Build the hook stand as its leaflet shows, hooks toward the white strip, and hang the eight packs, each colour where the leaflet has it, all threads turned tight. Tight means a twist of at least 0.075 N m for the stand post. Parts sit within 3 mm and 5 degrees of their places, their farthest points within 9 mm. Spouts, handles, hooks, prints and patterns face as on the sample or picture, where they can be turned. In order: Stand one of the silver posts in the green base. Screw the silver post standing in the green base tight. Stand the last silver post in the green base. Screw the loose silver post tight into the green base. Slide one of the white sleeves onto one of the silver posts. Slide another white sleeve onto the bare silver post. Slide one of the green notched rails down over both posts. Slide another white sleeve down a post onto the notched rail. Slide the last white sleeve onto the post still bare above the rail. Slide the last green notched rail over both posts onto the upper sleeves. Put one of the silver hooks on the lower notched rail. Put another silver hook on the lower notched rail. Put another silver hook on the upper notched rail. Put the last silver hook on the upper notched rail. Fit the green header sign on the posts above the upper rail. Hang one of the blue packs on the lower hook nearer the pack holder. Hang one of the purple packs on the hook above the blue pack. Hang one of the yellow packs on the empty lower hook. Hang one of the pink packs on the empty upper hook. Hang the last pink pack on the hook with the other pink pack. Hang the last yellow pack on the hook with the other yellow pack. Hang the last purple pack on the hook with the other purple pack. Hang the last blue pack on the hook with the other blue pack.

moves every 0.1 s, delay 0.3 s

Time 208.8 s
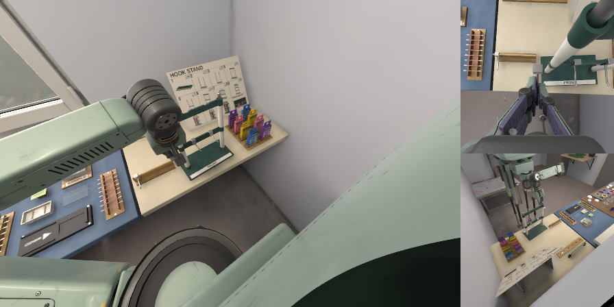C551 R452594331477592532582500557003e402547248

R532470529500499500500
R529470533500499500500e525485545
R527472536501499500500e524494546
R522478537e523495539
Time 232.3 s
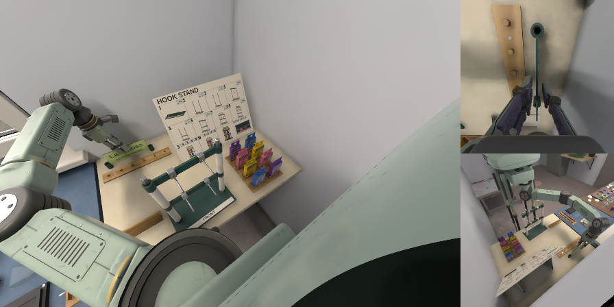C551 R378628364517598512444500583018e402574273

hold
R500500500500500500482
hold
hold
hold
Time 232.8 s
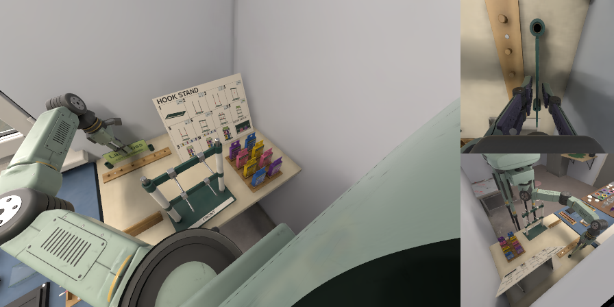C551 R378631364517598512444500583018e402576273

hold
hold
hold
hold
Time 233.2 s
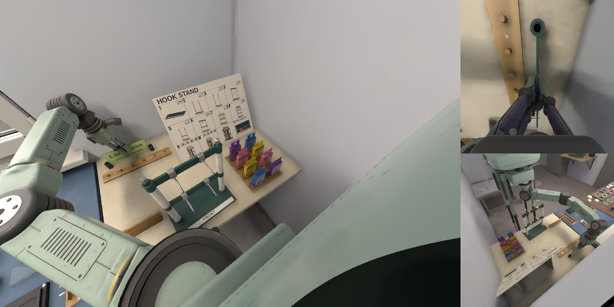C551 R378631364517598512444500583004e402576273

hold
hold
R500491500
R502481498
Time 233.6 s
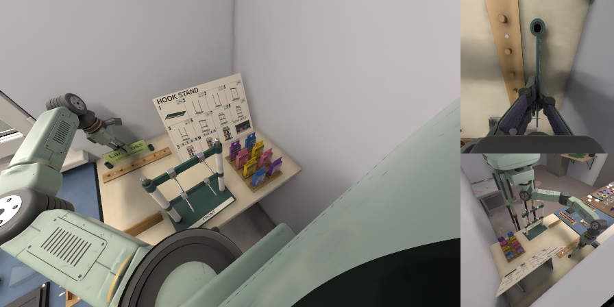C551 R378631364517598512444500583003e402576273

R510472493
R520469487
R529465482500499499500
R533463478
